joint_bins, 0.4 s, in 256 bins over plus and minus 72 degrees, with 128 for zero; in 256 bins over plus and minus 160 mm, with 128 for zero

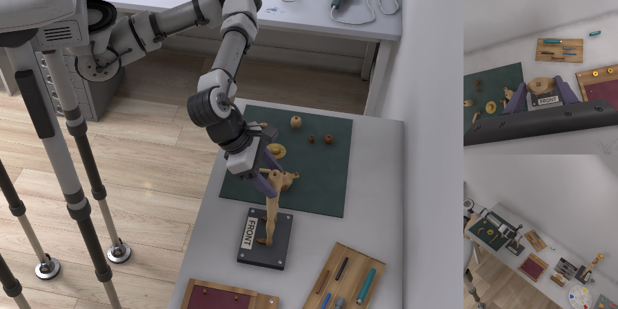R joints -4 108 84 120 107 88 -94, 569 -404 232, 53 -24 -81, -42 -91 0, 56. Torso joints 633. Base. Camera 342 -1086 1098, 14 66 -74, 98 -21 -1

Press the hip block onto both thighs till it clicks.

128 128 128 128 128 128 128 165 128 128 128 128
